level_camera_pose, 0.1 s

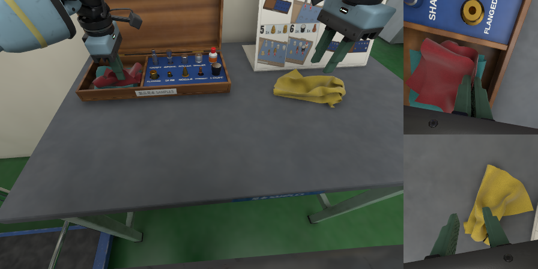R 291 221 382, 1 100 0, -24 1 97, 36. L -238 293 442, 0 100 5, 8 5 -100, 3. Base. Head -4 53. Camera 351, 0 80 60, 100 0 0
R573555345501600500476501597036 L441573360500600505508505400003 B500500500 E500500

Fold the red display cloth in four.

L440569362499600510508510401000
